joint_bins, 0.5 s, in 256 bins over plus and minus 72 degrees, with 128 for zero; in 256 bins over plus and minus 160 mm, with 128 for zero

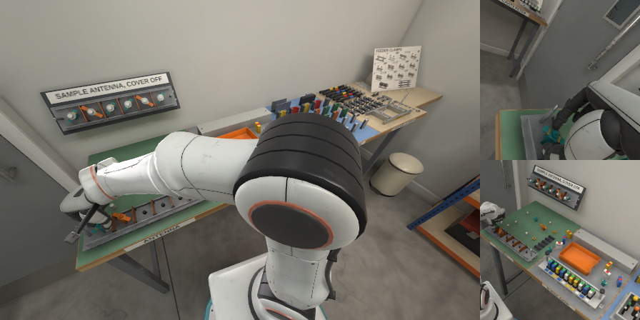R joints -49 3 118 14 20 -30, 409 475 60, 7 8 -99, 52 85 10, 12, tips 30 42 177, 30 93 180, 8 57 91, -14 54 84, -30 53 77. Torso joints 394. Base. Camera 17 132 611, 67 -23 -71, -32 -95 0

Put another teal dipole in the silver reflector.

139 128 118 143 140 99 22 128 128 128 128 129 127 128 128 128 128 128 128 128 128 128 128 128 128 128
